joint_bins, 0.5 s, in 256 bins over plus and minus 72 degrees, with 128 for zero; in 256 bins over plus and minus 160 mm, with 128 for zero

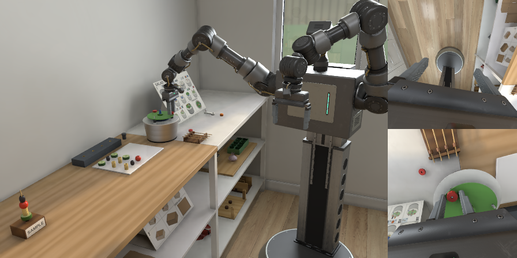R joints -31 141 -71 91 24 40 -162, 252 -753 154, 0 0 -100, 97 25 0, 33. L joints 154 -1 -138 105 -26 51 -161, 453 56 300, 0 0 -100, 0 -100 0, 110. Torso joints 729. Base. Camera 1612 593 743, -71 -62 -34, -64 76 -4

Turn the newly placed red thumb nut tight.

128 128 128 128 128 128 127 0 128 128 128 128 128 128 128 255 128 128 128 128
